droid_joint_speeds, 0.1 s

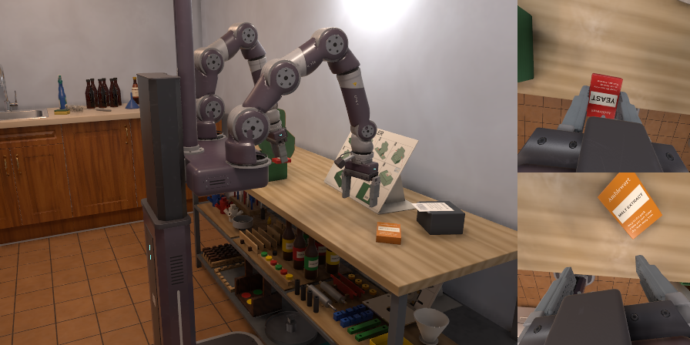R joints 9 36 11 114 6 19 -32, 417 -241 132, 2 3 -100, 29 -96 -2, 94. L joints 7 3 43 118 73 2 -80, 372 219 162, 26 0 -97, 0 -100 0, 44. Torso joints 762. Base. Camera -410 -1322 602, 39 88 -28, 91 -41 -1

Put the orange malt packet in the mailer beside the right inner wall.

[0.10, 0.30, 0.00, -0.40, 0.19, 0.00, -0.90, 0.00, 0.00, 0.00, 0.00, 0.00, 0.00, 0.00, 0.00, 0.59, 0.000, 0.000, 0.000, 0.00]
